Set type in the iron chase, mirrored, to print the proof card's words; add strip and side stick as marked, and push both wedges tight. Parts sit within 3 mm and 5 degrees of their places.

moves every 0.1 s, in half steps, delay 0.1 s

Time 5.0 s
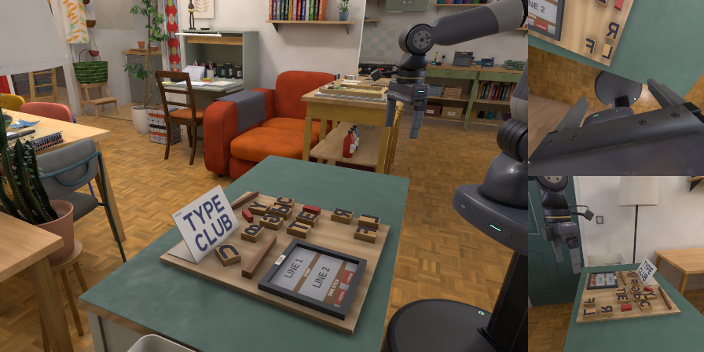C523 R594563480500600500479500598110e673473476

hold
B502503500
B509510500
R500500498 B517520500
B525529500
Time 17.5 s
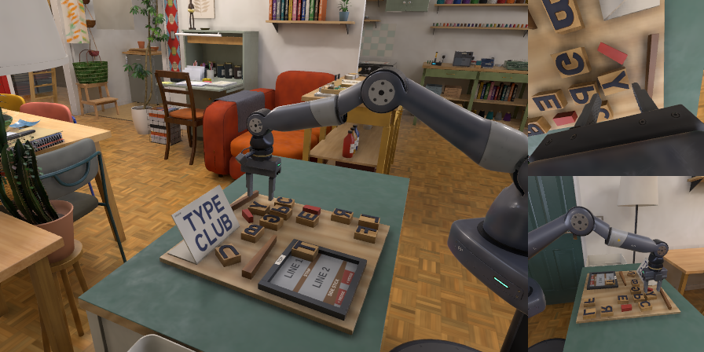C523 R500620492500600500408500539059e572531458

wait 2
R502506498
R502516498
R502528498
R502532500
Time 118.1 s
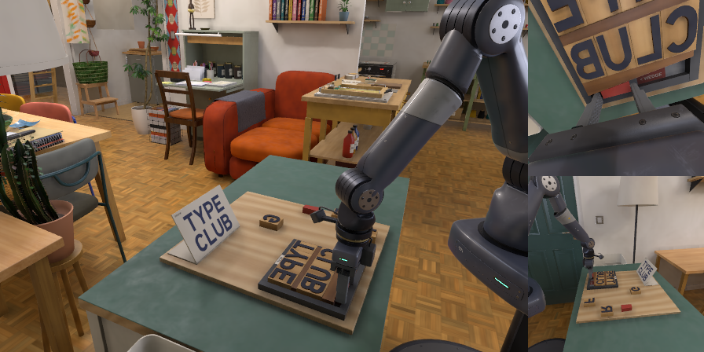C523 R546627395500600500546500589054e589496406

hold
R500500498
hold
hold
R500498502500500500503
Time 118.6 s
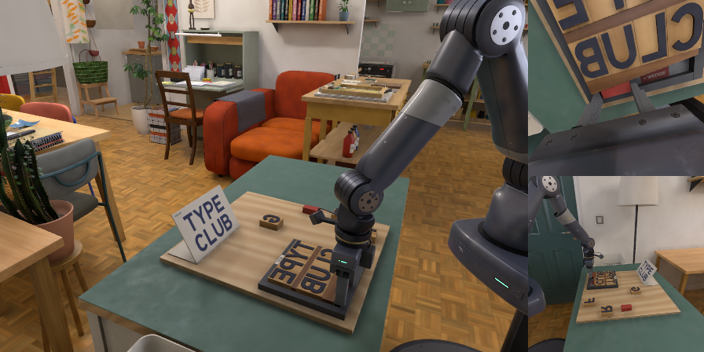C523 R545627394500600501546499589054e589497406

R502498506
R502492506
R502484504
R502474502
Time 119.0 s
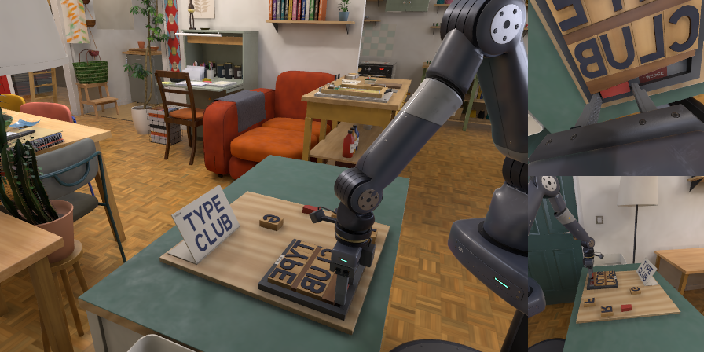C523 R545626395500600501546499589057e590496406

R502464504498498500500
R501458520500490500500
R500458542500482500503
R497464570500468500500
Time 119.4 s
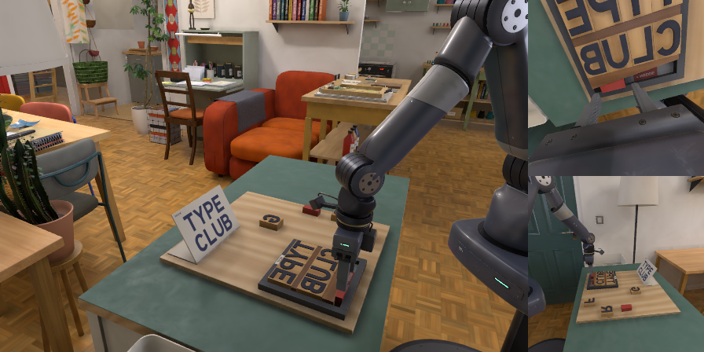C523 R545618398500600500541500591058e594492408

R495474596500454500500
R494482616500444500500
R492486625500440500500
R492490629500438500500
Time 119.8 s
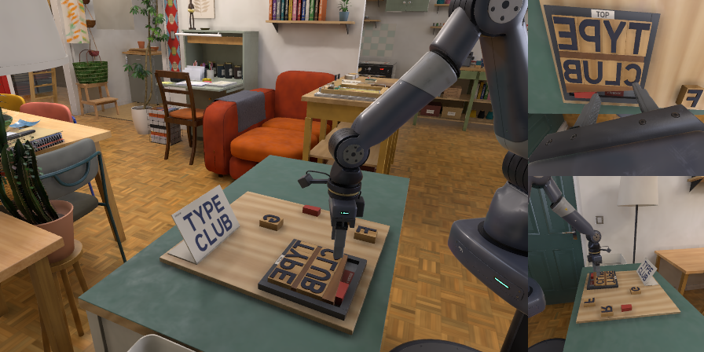C523 R544613420500600500507500600060e598489419

R493494633502436500500
R495500632502436502500
R492506631502438502500
R492514629502438500500
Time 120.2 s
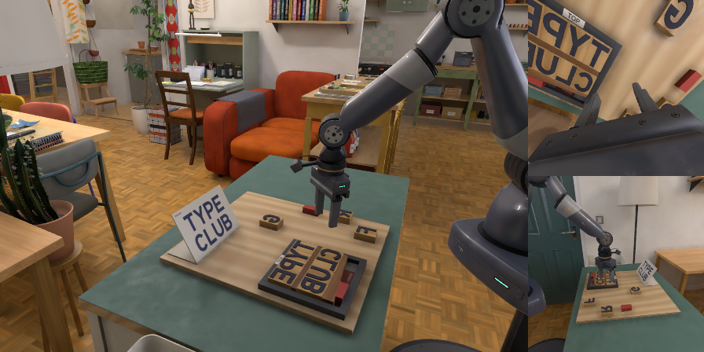C523 R542612448499600500460500591060e597490433

R492518627502438500500
R492520625502440500500
R494518612502446500500
R494518590502456500500
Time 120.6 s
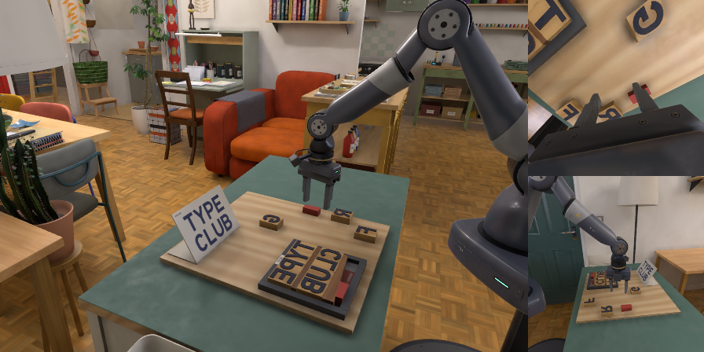C523 R540616476500600500424500565060e594496447

R497516560502470500500
R500512532502482500500
R501508512
R500506502
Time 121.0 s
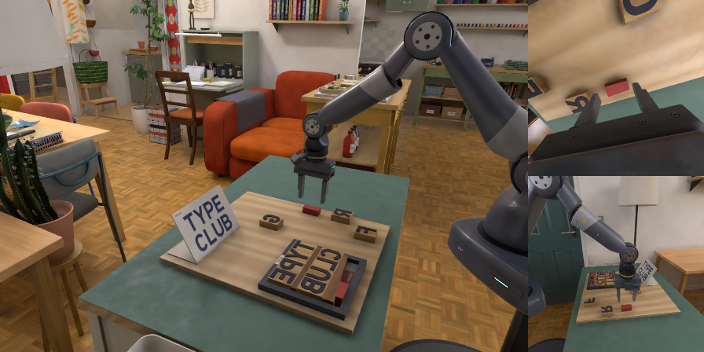C523 R539619487500600500412500548060e592502455

R500504500500500502500
hold
hold
hold
hold
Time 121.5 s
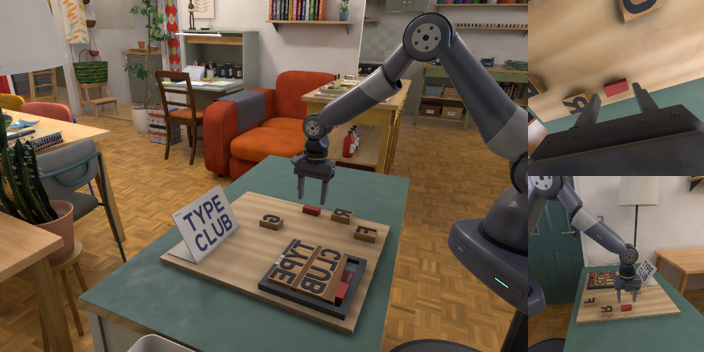C523 R539620488499600500412499548060e592502456

hold
R502498496
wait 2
R500500500
hold
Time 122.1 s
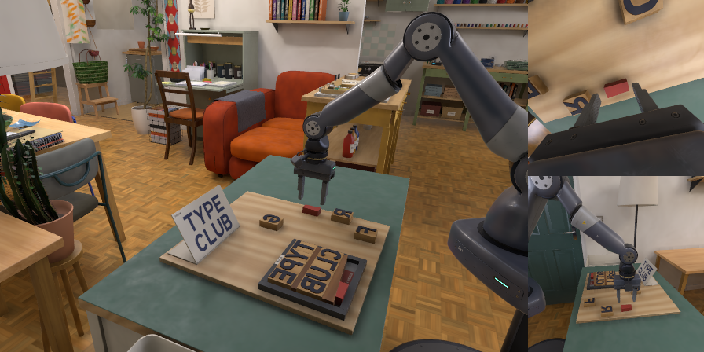C523 R539620487499600501412499548060e592502456

R502500500
R502506500
R502516500
R502528500
R502534500
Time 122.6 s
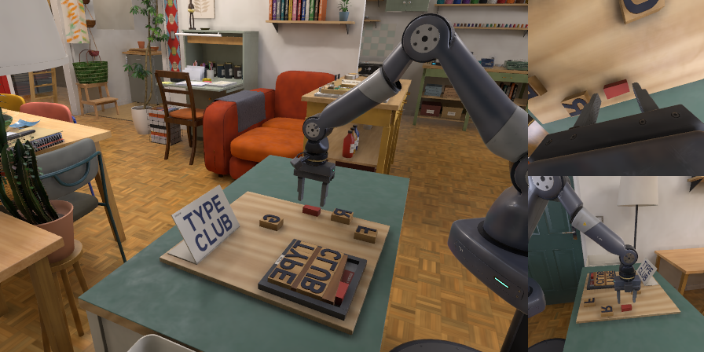C523 R539622487499600500412499548060e591503456

R502528500
R500514500
R500506500
hold
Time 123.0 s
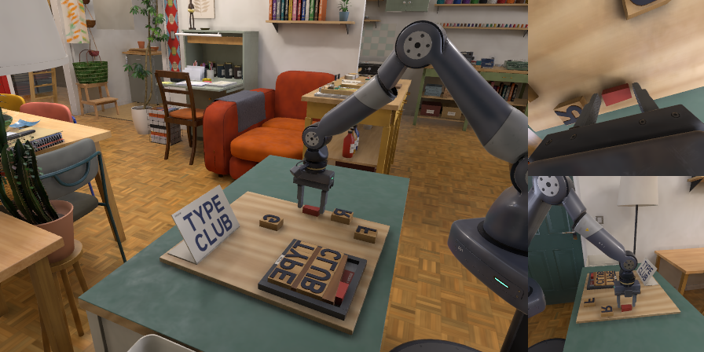C523 R539628487499600500412499548060e589506458

R502498500
R502498500500500500481
hold
hold
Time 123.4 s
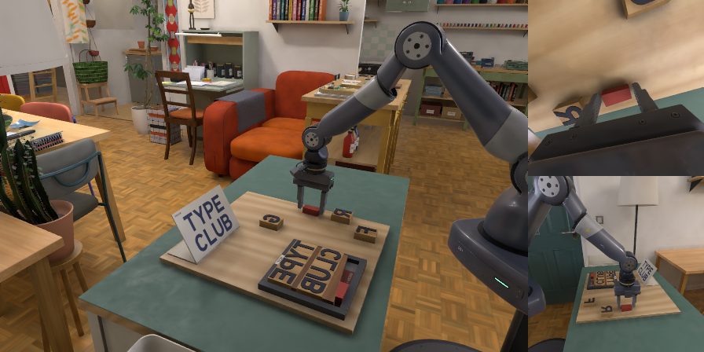C523 R539628487500600500412499548055e588506458

hold
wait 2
R502490500
R502480498500500500490
R504468492500496500500
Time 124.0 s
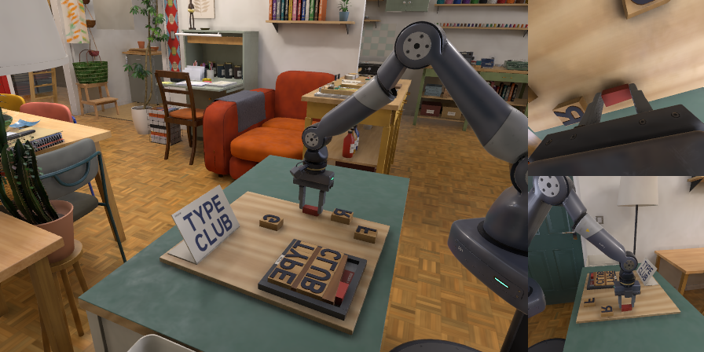C523 R539628487500600500412499548049e589506458

R505458482500490500500
R510454461500474500500
R517458437500458498500
R524468409500442498500
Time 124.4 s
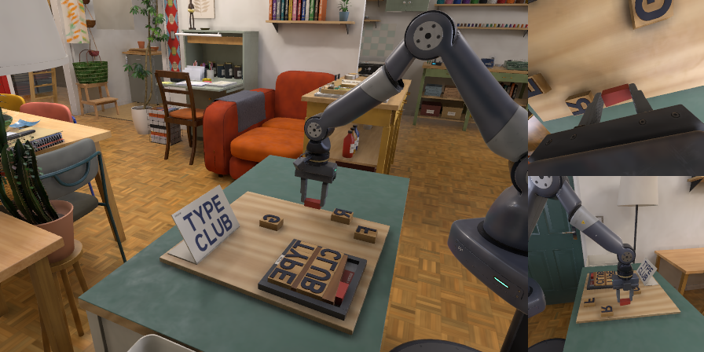C523 R540619483499600500408499539049e592500453

R527478391500430500500
R530486378500420500500
R530492376498418500500
R530500376498418500500
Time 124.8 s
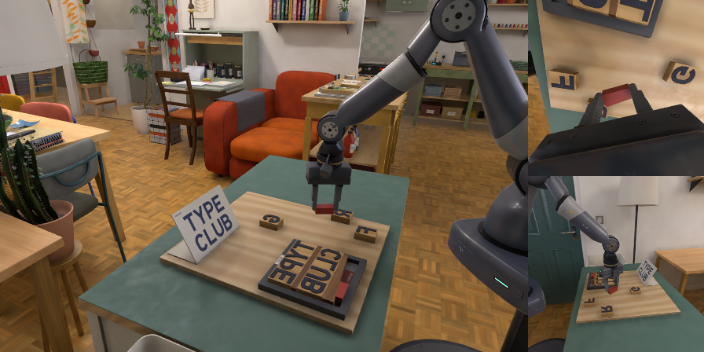C523 R546614461500600501401500489049e598491441

R530506378500420500500
R530512378500422500500
R527512391498428500500
R522514411498440498500
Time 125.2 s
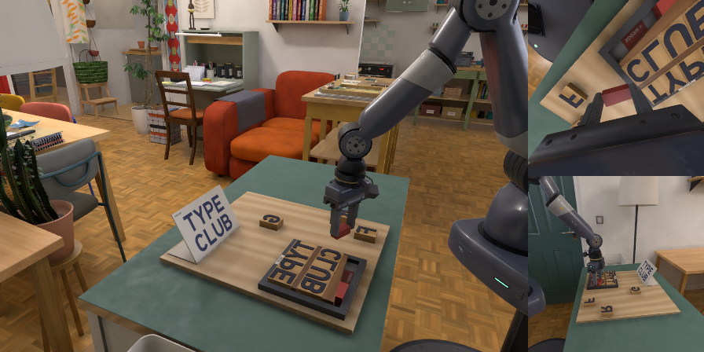C523 R552615433499600501425500434049e601487427

R517512431498454500500
R510510461498474500500
R505510484500488500500
R502508496
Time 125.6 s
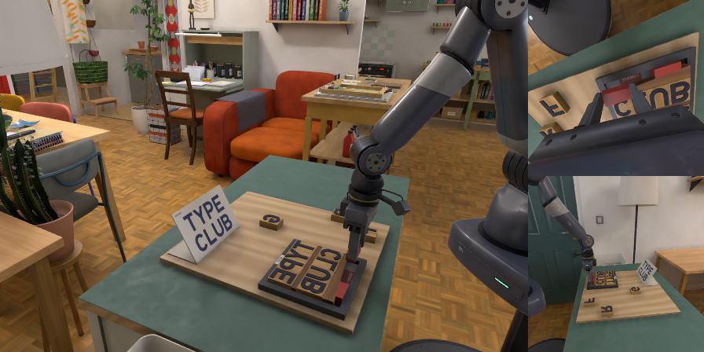C523 R556618418500600500453500412049e600487420

R500506500
R500504500
hold
hold
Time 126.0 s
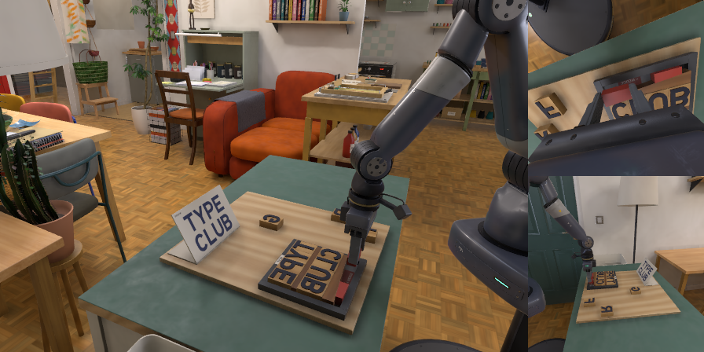C523 R556620418500600501454500411049e599488419

R502500502
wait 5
R500498502
hold
hold
hold
R502506502
R500512502
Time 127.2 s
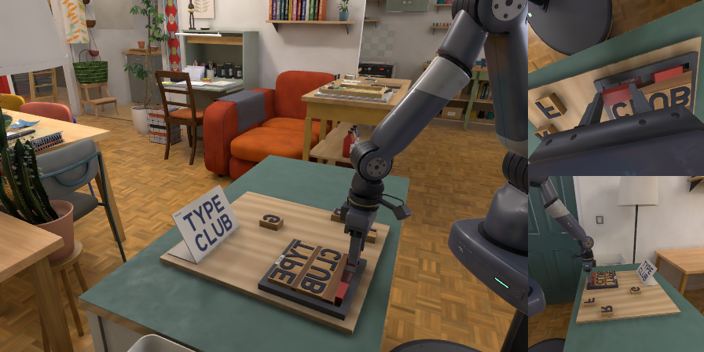C523 R556620418500600501454500411049e599488419

R498514502
R498516502498500500500
R498516502
R498512502
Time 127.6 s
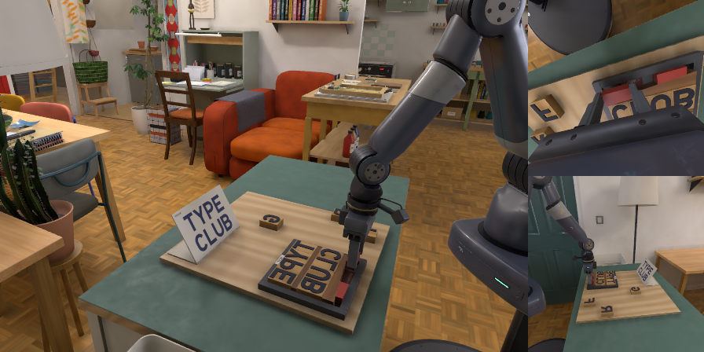C523 R556623418500600500454500411049e596490419

R500512502
R502514502
R502512500
R502508500
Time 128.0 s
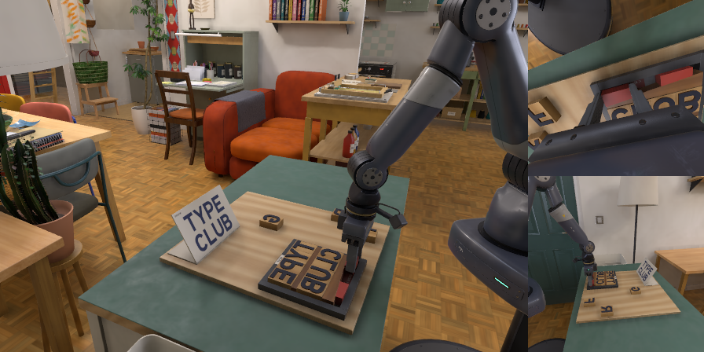C523 R555626418500600500454500411049e594491420

hold
hold
R500502498500500500510
R498500494500500500505
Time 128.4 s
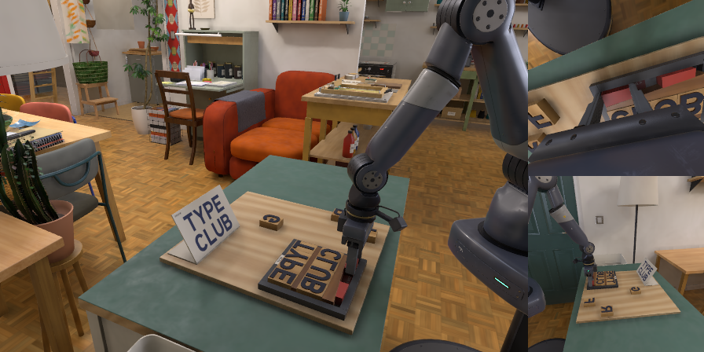C523 R556627418500600500454500411049e593492420

R495500486
R493498480
R493498478
R491498478
